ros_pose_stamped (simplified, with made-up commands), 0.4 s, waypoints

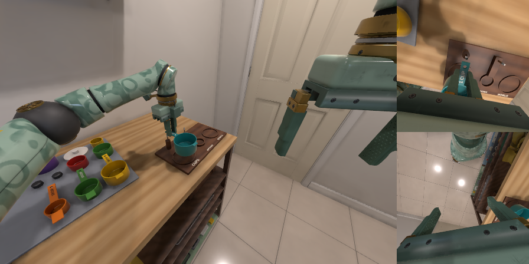R 384 -150 278, 0 0 -100, 0 100 0, 110. L 628 187 118, 0 0 -100, 89 -45 0, 17. Base. Camera 209 13 409, 82 13 -55, 15 -99 0
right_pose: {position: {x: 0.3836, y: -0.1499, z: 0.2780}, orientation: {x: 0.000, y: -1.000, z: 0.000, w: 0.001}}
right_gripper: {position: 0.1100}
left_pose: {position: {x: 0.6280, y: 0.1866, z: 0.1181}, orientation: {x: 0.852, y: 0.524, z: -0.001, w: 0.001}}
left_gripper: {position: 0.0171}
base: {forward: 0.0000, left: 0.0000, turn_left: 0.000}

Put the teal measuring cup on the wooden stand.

right_pose: {position: {x: 0.3835, y: -0.1498, z: 0.2780}, orientation: {x: 0.000, y: -1.000, z: 0.000, w: 0.001}}
left_pose: {position: {x: 0.6330, y: 0.1945, z: 0.1121}, orientation: {x: 0.852, y: 0.524, z: -0.001, w: 0.001}}
left_gripper: {position: 0.0000}
base: {forward: 0.0000, left: 0.0001, turn_left: 0.000}
